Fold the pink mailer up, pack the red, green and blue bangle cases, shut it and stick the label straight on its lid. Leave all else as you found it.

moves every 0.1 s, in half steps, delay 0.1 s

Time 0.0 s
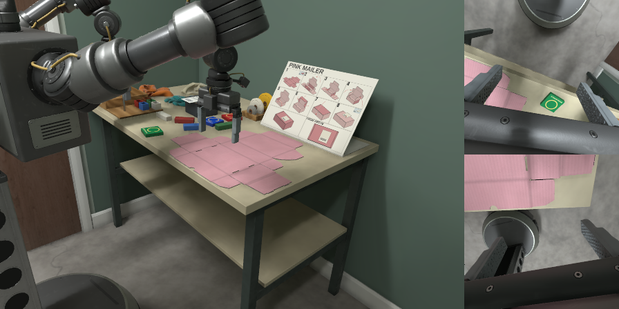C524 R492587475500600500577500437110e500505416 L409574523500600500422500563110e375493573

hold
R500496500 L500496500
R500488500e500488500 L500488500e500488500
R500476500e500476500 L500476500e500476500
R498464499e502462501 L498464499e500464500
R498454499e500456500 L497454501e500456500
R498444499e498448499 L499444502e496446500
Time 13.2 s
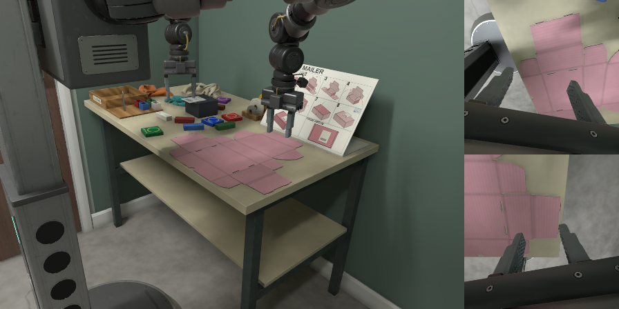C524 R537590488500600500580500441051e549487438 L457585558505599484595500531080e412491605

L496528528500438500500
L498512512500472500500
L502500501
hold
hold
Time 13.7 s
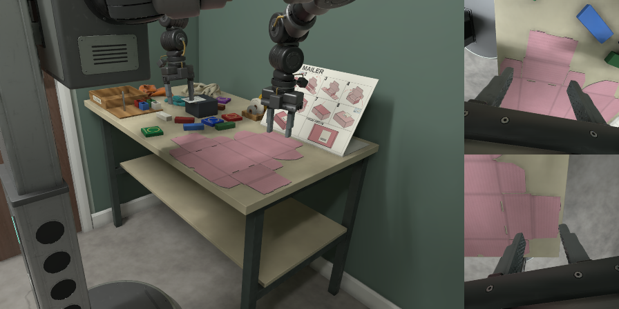C524 R537590488500600500580500441051e549487438 L456590563511599487578500563080e405497608

hold
R515520531505504498500 L508540498496500498500
R534540559510510494500e499548522 L519580494495498497500
R544554579513514493500 L525606496493498496500
R547554581513516493500 L531606497494498494500
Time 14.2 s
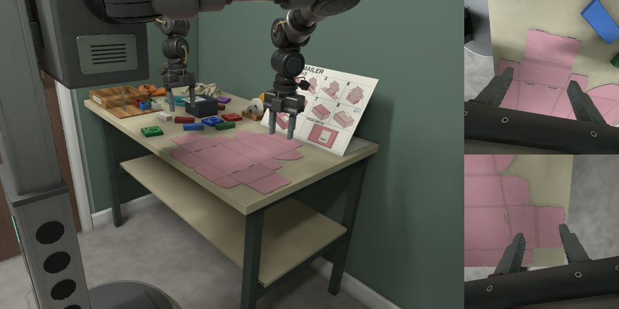C524 R540594495502600504578501437051e548491441 L458599562512598485578500563080e406502607

R544554581516516493500 L528606495494498494500
R542552578516514493500 L523602495494498494500e512572482
R542552578514514492500 L516586495e511556483
R544552579514514492500 L511566497497500496500
R545550580516514493500 L507542499
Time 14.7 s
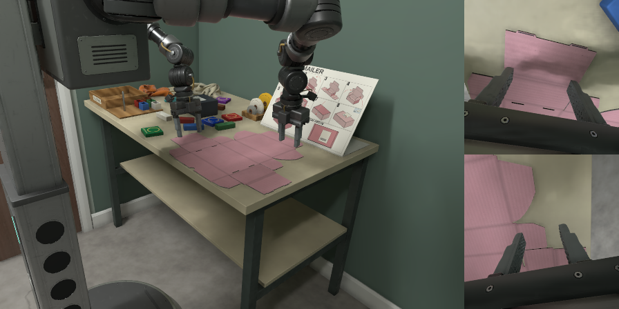C524 R550606512508599513571504429051e545504451 L464621561515597480577501564080e410520603

R542548573516514493500e469548549 L502530501
R528530549510510494500 L501514498
R514514524
L498514499
hold
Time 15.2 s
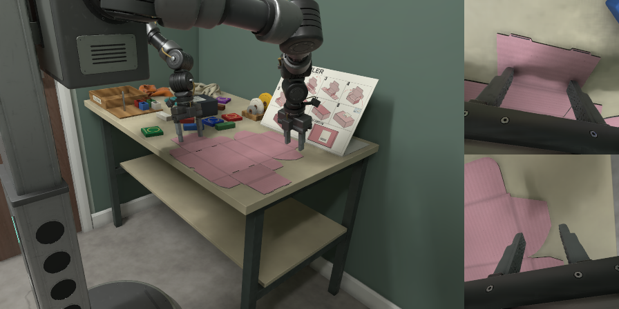C524 R558615526514597520564507424051e538513461 L465626561517597480577500564079e410523602

hold
hold
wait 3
R503502504
hold
hold
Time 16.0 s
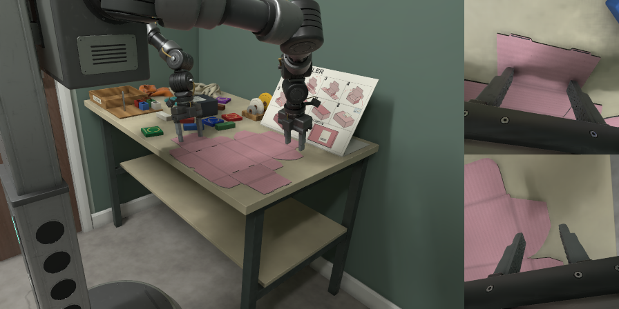C524 R558615526514597521564507424051e538513461 L465626561517597480577500564079e410523602

hold
R504532509
R507560516
R507566517
R505544516
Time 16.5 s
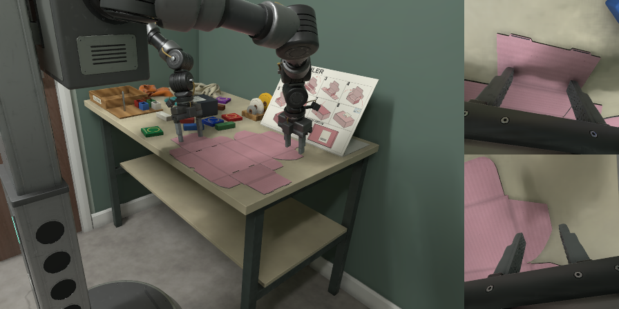C524 R559620527514597521564507424051e536518464 L465626561517597480577500564079e410523602

R496522516
R490508518
R490492515494500494500
R494482511486500488500
R491474513478500481500
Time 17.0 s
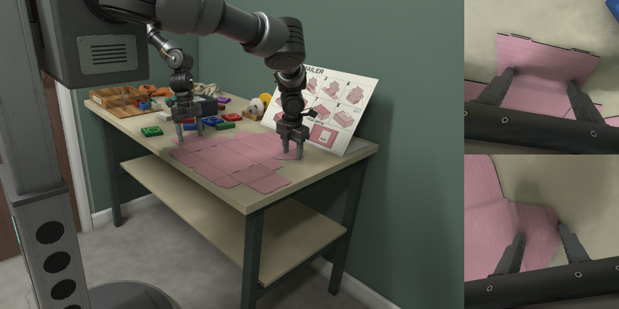C524 R558626530515597519564505423051e531523469 L465626561517597480577500564079e410523602

R492474511478500481500
R498480504493500496500
R508494490513500514500
R511516483529500525500
R510532485531500526500
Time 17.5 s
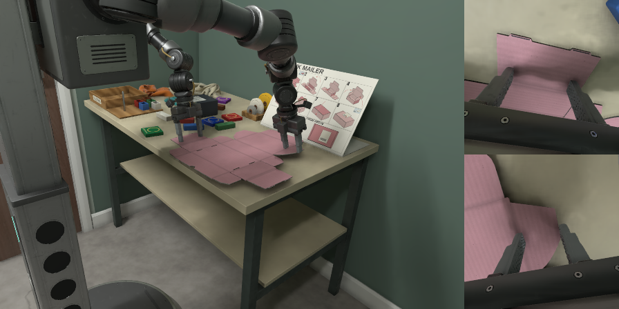C524 R558621531522597511564494424051e528520474 L465626561517597480577500564079e410523602

R508528493522500519500
hold
hold
hold
hold
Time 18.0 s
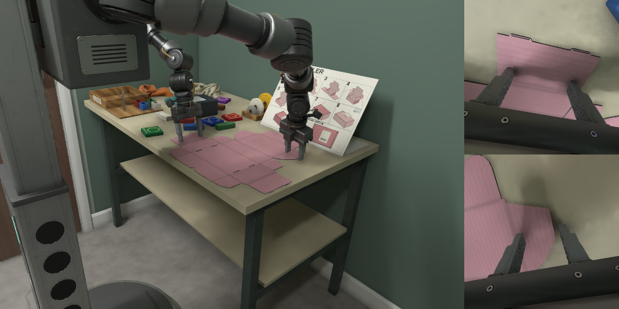C524 R559625529510596526564514424051e535523463 L465626561517597480577500564079e410523602

hold
hold
R500502500
hold
R502504501
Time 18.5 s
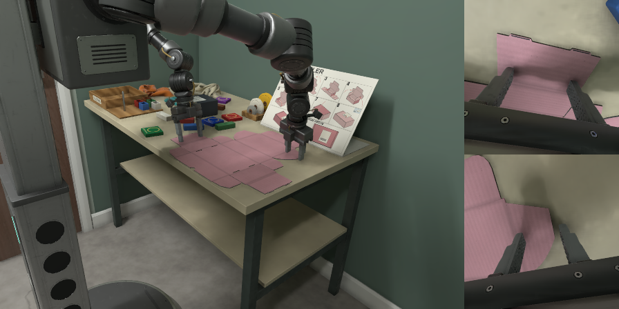C524 R559625529510596526564514424051e535523462 L465626561517597480577500564079e410523602

hold
hold
hold
R502506505494500494500
R502508508489498492500
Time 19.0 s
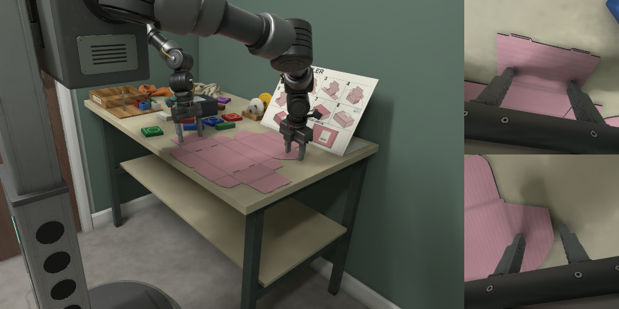C524 R559625529510596526564514424051e535524462 L465626561517597480577500564079e410523602

R496508511490498492500
R492504514
R491502513
R493500512498500499500
R494492511494500494500
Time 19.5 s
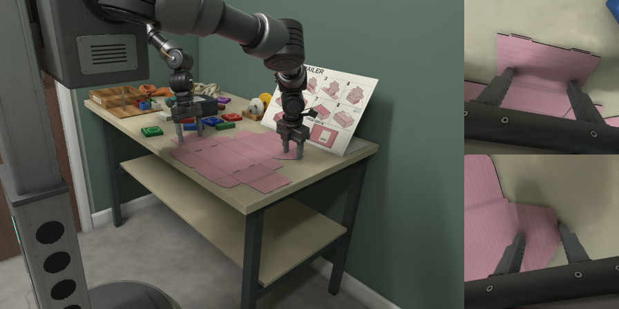C524 R558626531514597521565507424051e531524468 L465626561517597480577500564079e410523602

R493482512488500489500
R491474513479500484500
R489474512477500483500
R497482501493500496500
R506494489514500512500
